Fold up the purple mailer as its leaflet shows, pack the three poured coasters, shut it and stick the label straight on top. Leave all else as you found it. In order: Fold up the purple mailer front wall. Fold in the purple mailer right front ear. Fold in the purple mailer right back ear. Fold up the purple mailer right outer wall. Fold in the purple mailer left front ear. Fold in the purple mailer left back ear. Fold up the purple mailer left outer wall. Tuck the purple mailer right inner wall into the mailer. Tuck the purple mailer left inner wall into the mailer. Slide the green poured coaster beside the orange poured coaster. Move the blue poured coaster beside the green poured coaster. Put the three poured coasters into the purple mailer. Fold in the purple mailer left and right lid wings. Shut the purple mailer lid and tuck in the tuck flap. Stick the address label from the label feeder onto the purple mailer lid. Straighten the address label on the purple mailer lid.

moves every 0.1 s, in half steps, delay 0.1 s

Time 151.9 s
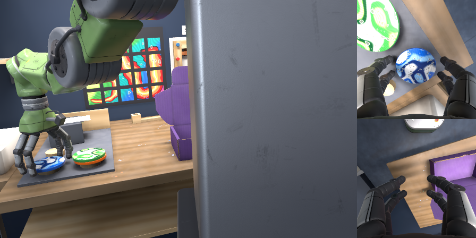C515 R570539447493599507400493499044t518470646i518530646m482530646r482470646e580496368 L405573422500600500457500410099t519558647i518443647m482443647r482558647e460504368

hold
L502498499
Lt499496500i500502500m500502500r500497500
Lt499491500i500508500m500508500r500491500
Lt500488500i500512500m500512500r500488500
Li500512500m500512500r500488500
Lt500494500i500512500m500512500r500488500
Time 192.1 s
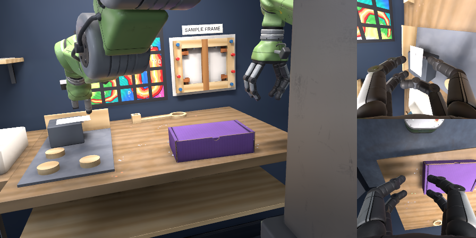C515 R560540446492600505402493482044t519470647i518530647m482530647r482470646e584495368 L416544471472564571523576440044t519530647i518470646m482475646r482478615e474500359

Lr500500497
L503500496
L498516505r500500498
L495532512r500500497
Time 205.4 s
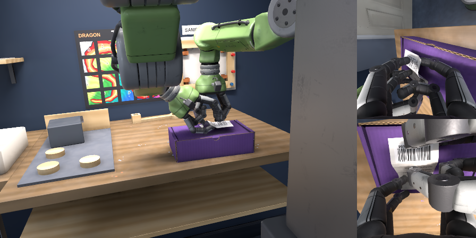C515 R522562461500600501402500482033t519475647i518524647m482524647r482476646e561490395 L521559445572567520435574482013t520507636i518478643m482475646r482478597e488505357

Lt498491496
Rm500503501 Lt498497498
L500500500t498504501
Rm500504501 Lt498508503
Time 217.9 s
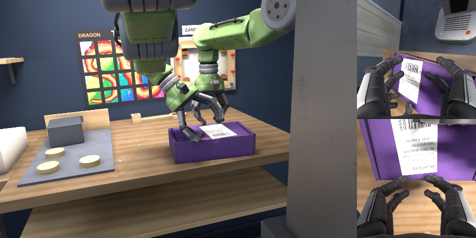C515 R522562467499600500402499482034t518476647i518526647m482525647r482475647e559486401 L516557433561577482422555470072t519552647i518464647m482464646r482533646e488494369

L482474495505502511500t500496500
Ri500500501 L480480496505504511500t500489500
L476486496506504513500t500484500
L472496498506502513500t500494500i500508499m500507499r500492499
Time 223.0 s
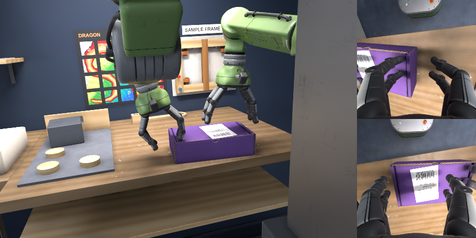C515 R534555441491600499401491486126t518427647i518573647m482573647r482427647e575497374 L487565433526596505404526487056t519537647i518465646m482462647r482537647e487502354

Rt500504500i500498500m500499500r500502500
Rt500513500i500492500m500493500r500507500 Li500498501
R500502500i500488500m500489500r500511500 Lm500509499
R500504500t500510499i500490499m500489499r500510499 Lm500510499
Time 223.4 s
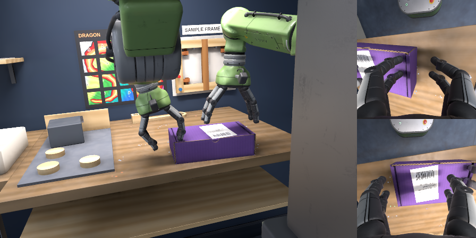C515 R534555441491600499401491486119t518434647i518569647m482569647r482431647e575497374 L487565433526597505404526487058t519537647i518463647m482462647r482537647e487502354

R500506500t500506499i500490499m500490499r500510499
Rt500506500i500490500m500490500r500510500
R500504500t500505500i500488500m500488500r500511500
R499504498t500505500i500488500m500488500r500512500 Lm500510500
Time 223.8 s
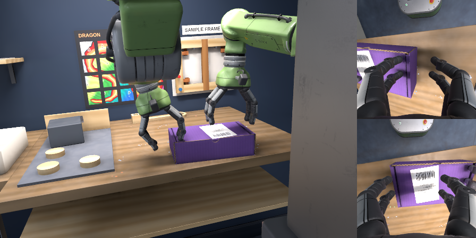C515 R534556441491600499401491486097t518443647i518556647m482556647r482444647e575497374 L487565433526597505404526487058t519537647i518463647m482462646r482537647e487502354

R499504498t500506500i500489498m500489498r500511499
R500504500t500507500i500488492m500488492r500511493
R500504500t500508500i500488487m500487487r500512488
R500504500t500509497i500488486m500488486r500512485 Lm500511500
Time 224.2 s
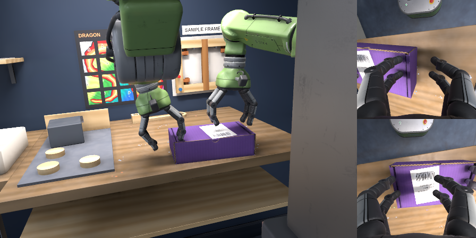C515 R534557441491600499401491486074t518450647i518540642m482540642r482459643e575498374 L487565433526597505404526487058t519537647i518463647m482462646r482537647e487502354

R500504500t500509494i500496493m500496493r500504493
R500504500t500509491i500496496m500497496r500504495
R499504498t500510488 Li500499500
R499504498t500513493i500493497m500493497r500508497
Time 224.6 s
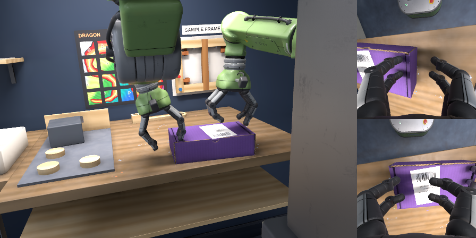C515 R534557441491600499401491486053t518462639i518532632m482532632r482468632e575498374 L487565433526597505404526487058t519537647i518463647m482462646r482537647e487502354

Rt500498501i500500499m500500499r500500499
R500504500t500499499i500501500m500501500r500500499
R500504500t500499495m500502500r500498500 Lm500512500
R500504500t500506496i500494498m500493498r500507498
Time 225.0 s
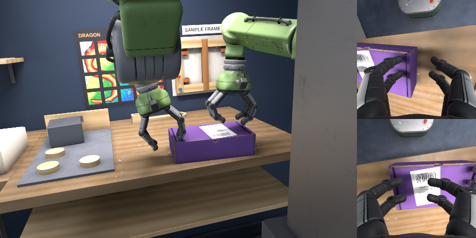C515 R534558441491600499401491486048t518466635i518530631m482530631r482470630e575498374 L487565433526597505404526487058t519537647i518463647m482462646r482537647e487502354

R500504500t500512497i500483493m500483493r500517493 Li500501500
R500504500t500501499i500501500m500501500r500499500
R499504498
R499504498
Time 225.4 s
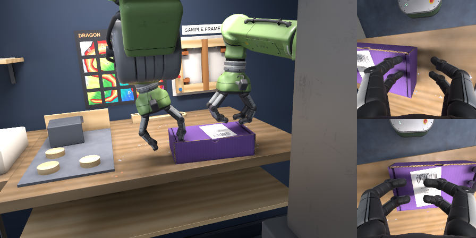C515 R534559441491600499401491486033t518473631i518522628m482522628r482478628e575499374 L487565433526597505404526487058t519537647i518463647m482462646r482537647e487502354

R499504498m500505502
R500504500r500498501
R500504500
Lm500512500
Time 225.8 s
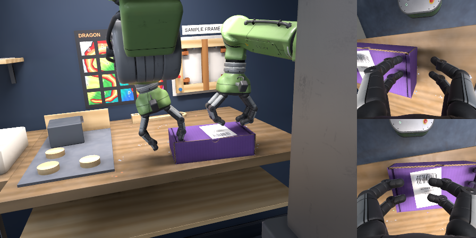C515 R534560441491600499401491486044t518470630i518530630m482530631r482470630e575499374 L487565433526597505404526487058t519537647i518463647m482462646r482537647e487502354

hold
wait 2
R500506500
R500514500 Lm500513500
R500520500
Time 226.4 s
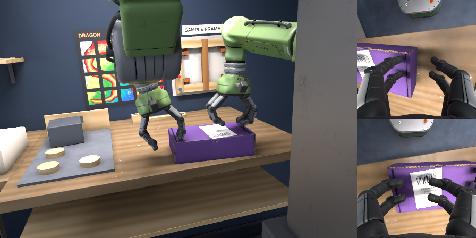C515 R534561441491600499401491486045t518470630i518530630m482530631r482470631e575499374 L487565433526597505404526487058t519537647i518463647m482462646r482537647e487502354

R500518500
R500512500
hold
hold
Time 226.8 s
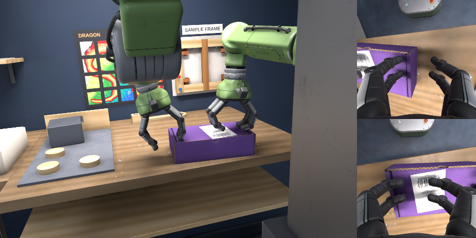C515 R534564441491600499401491486045t518470630i518530630m482530631r482470631e575500374 L487565433526597505404526487058t519537647i518463647m482463647r482537647e487502354

hold
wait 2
R498498496
hold
hold
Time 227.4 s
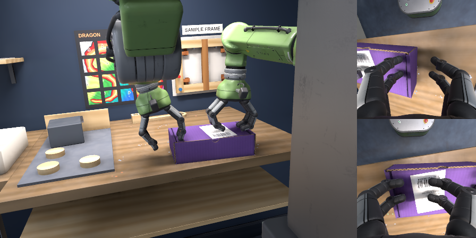C515 R534564440491600499401491486045t518470630i518530630m482530631r482470631e576500373 L487565433526596505404526487058t519537647i518463647m482463647r482537647e487502354

R497500499
hold
hold
R498502501503500501500
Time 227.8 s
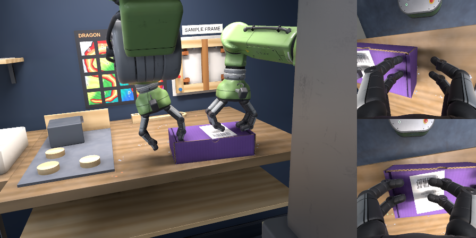C515 R533564440491600499401491486045t518470630i518530630m482530631r482470631e575500373 L487565433526596505404526487058t519537647i518463647m482463647r482537647e487502354

R497506499507500501500
R496510497512500501500
R495510498512500501500
R496508500509500500500
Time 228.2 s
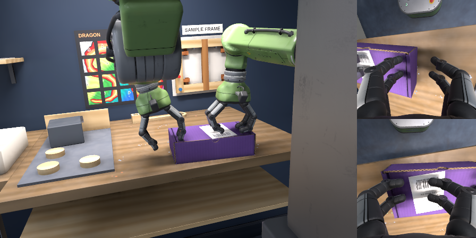C515 R533566440490599506401491485045t518470630i518530630m482530631r482470631e577502370 L487565433526596505404526487058t519537647i518463647m482463647r482537647e487502354

hold
hold
hold
R498502501499500503500
R496504500498500505500
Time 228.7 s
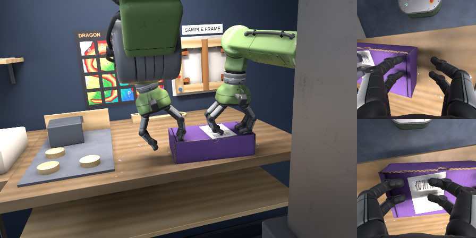C515 R532566440490599508401491485045t518470630i518530630m482530631r482470631e577503369 L487565433526597505404526487058t519537647i518463647m482463647r482537647e487502354

R493504499
R490504498
R490504498
R488504499t500500501
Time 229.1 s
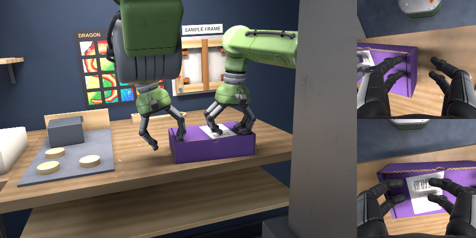C515 R531566440488599507402490485045t518469630i518530630m482530631r482470631e577503369 L487565433526597505404526487058t519537647i518463647m482463647r482537647e487502354

R487504497
R489504496 Lm500512499
R490504498t501501501
R488506499
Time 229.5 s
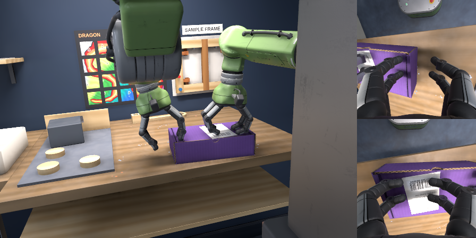C515 R529566440489599507402490485047t518468630i518530630m482530631r482470631e576502370 L487565433526597505404526487058t519537647i518463647m482463647r482537647e487502354

R487506497
R487506495t500504501
R487506497t500505501
Rt500505501 Lm500509500
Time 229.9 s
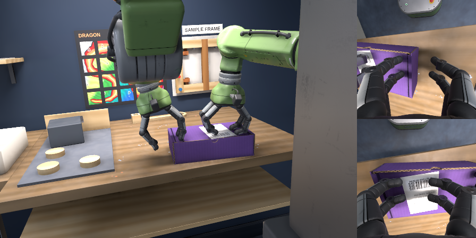C515 R528566440489599507402490485048t519467631i518530630m482530631r482470631e575502370 L488565433525597505404526487058t519537647i518463647m482465646r482537647e487502354

Rt500506500
Rt500507500 Lm500508501
Rt499508500 Lm500507501
R492508497497500504500 L500518496
R490508498493502504500t499508499 L503522496m500506501
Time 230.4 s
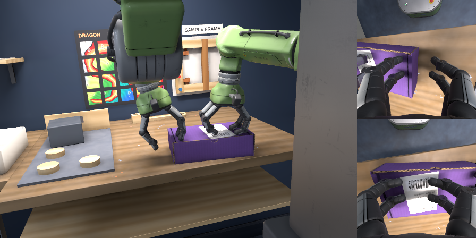C515 R528566440489599506402490485047t519467631i518530630m482530631r482470631e575502371 L488565433525597506404526487058t519537647i518463647m482466646r482537647e487502354

R487508497t499509499
R486508498 L500522496m500504502
R483508497t500510498 Lm500503502
R484508499 Lm500500503
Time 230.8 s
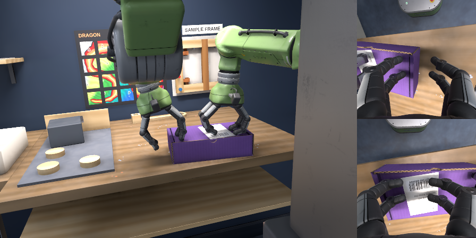C515 R528566439489599504402490486047t518467631i518530630m482530631r482470631e574501372 L488565433526596506404526487058t519537647i518463647m482469645r482537647e487503354

R481508498 Lm500498503
R481508498t500511498 Lm500497503
R484506499 Lm500494504
Rt500512498 Lm500493504
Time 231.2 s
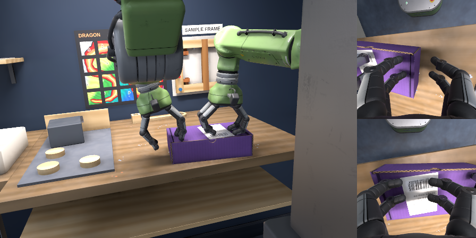C515 R527566439489599504402490485048t518467631i518530630m482530631r482470631e574501372 L488565433525597506404526487058t519537647i518463647m482470645r482537647e487503354

Lm500491504
Rt500513497 Lm500490504
Rt501514497 Lm500489504
Lm500487504
R486504498t500515496 Lm500486504
R486502498 Lm500485504
R486500498t500515496 Lm500484504
R487498500t500516495 Lm500483504
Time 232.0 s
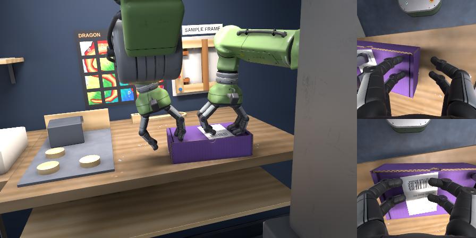C515 R527566439489599504402490485047t519467632i518530630m482530631r482470631e574501372 L487565433525597507404526487058t519537647i518463647m482469645r482537647e487503354

R489494501 Lm500483503
Lm500483503
R490492503t500512494 Lm500484502
hold
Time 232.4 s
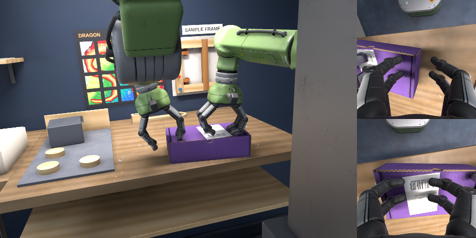C515 R526566439489599504402489485043t519471632i518530630m482530631r482470631e574501372 L487565433526596506404526486058t519537647i518463647m482462647r482537647e487503354

Li500499500
Rt499511494 Lm500502500
Rt499510495 Li500498503m500511499
Rt499509495 Li500497503m500514498
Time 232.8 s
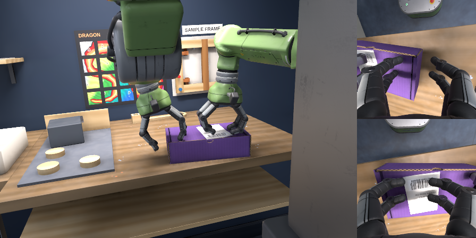C515 R527565439489599504402489486042t519472631i518530630m482530631r482470631e574501372 L487566433526597505404526486056t519537647i518465644m482450649r482537647e487502355

Li500496504m500515498
R491494500t500508496 Lm500514498
R490490498501502506500 Li500495504m500513498
R490488498500502509500t500507497 Li500494503m500512498
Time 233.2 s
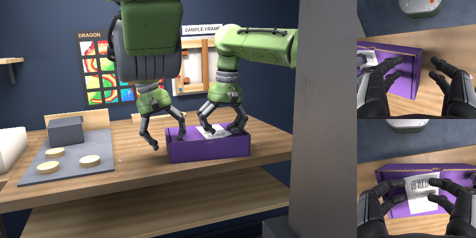C515 R526564439488599504402489486042t518472630i518530630m482530631r482470631e574501371 L488565433526596505404526487055t519537647i518466646m482460646r482537647e487502355

R489488496501498511500 Li500493503
R487490495500494513500t500505498
R489492496500494513500t500502500 Li500493503
R492494497500494513500t500498502 Li500493503m500506501
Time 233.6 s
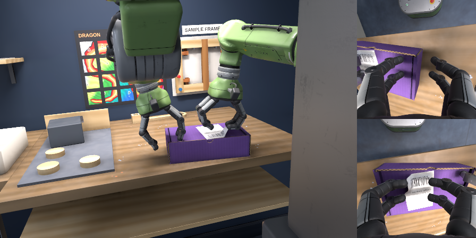C515 R524561438480598503403481483036t518478627i518530630m482530631r482470631e576501370 L487565433526596505405526486056t519537647i518465646m482465645r482537647e487502355

R495492498502494513500t500496503 Li500493503
R496492497501494511500t500495503 Li500493502m500505501
Rt501494502
Rt501495502
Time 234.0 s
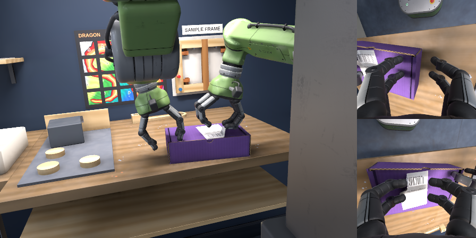C515 R523560438472596503406473479040t518474630i518530630m482530631r482470631e577502369 L487565433526596505405527487057t519537647i518464647m482465646r482537647e487502355

Li500492501m500504501
Rt500498500
Lm500503501
Li500501499m500502502
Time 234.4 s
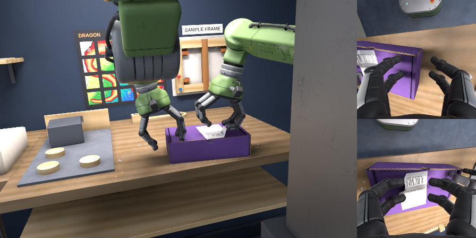C515 R523560438472596503406473479044t519470631i518530630m482530631r482470631e578502369 L487565433526596506405527487064t519537647i518457648m482466645r482537647e487503354

Li500505499
R501502502 Li500506499m500500503
Li500504499
Li500503499m500499503
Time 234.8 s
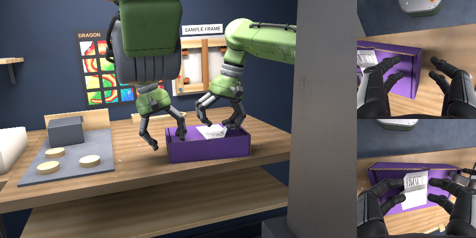C515 R523560438472596503406473479045t519469631i518530630m482530631r482470631e578502369 L487565433526596506404526487061t519537647i518460647m482466645r482537647e487503354

R502500499 Li500503499m500499503
Rt500503500i500499500m500498500r500502500 Li500502500m500498504
R503506501503498496500t500506500i500495500m500495500r500505500 Li500501500
R505512502505498493500m500495500r500505500 Lm500497503
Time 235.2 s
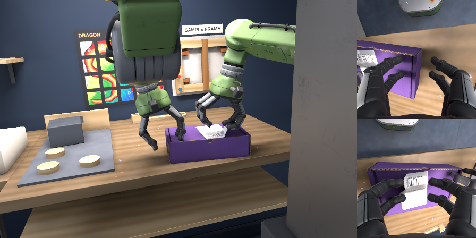C515 R523560438472596503406473479043t519471631i518530630m482529631r482470631e578502369 L487565433526596506404526487058t519537647i518463646m482465646r482537647e487503354

R504514503504498489500t500504500i500495500m500495500r500505500 Lm500497503
R503514505503500487500t500502500i500495500m500495500r500505500 Lm500496503
R503514505502500486500t500502500i500495500m500495500r500505500
R503512505502502486500i500495500m500495500r500505500 Lm500495503
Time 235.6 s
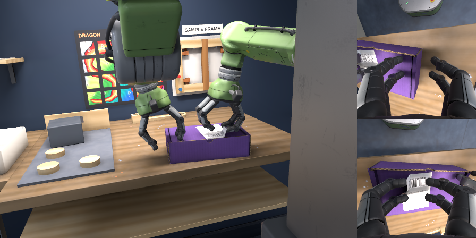C515 R524563439480598505404482478032t519476631i518524630m482523631r482476631e576502370 L487565433526596507405527487057t519537647i518463646m482465646r482537647e487503354

R503508505501502488500t500503500i500495500m500495500r500505500
R503506505500500491500t500503500i500495500m500495500r500505500 Lm500495503
R504506504500500491500t500504500i500495500m500495500r500505500
R506504504501500493500t500504500i500495500m500495500r500505500 Lm500494503
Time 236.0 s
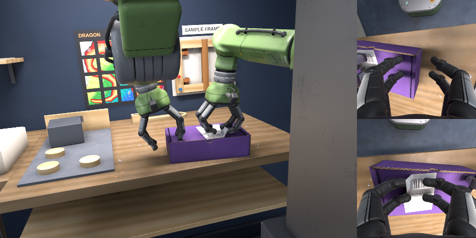C515 R525565439488599506403490478023t519479631i518518630m482518631r482482631e573501372 L487565433526596507405527487057t519537647i518463646m482465646r482537647e487503354

R506502504502500495500t500504500i500495500m500495500r500505500
R508502503500500496500t500504500i500495500m500495500r500505500
Rt500504500i500495500m500495500r500505500 Lm500493502
R507502501t500504500i500495500m500495500r500505500
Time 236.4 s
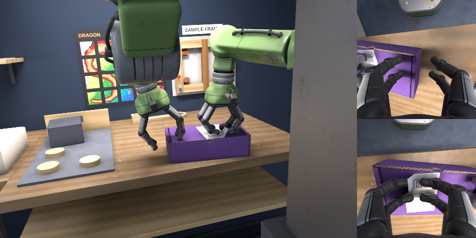C515 R526566440493600506403494478013t519484631i518512630m482512631r482488631e573501372 L487565433526596507405527487057t519537647i518463646m482464647r482537647e487503354

Rt500504500i500495500m500495500r500505500
R503500501t500505500i500495500m500495500r500505500 Lm500493503
Rt500505500i500495500m500495500r500505500
Rt500505500 Li500499500m500492503
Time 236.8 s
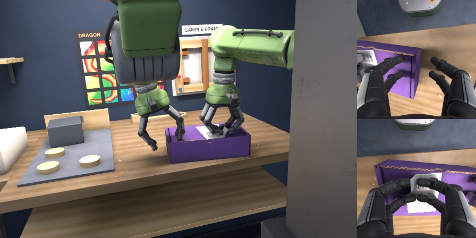C515 R526566440493600506403494478002t519489631i518507630m482507631r482493631e573501372 L487565433526596507405527487057t519537647i518463646m482464646r482537647e487503354

Rt500505500
Rt500505500i500500499
Rt500502498i500495497m500494496r500506496
Rt500504496i500489493m500489493r500511493 Lm500491503
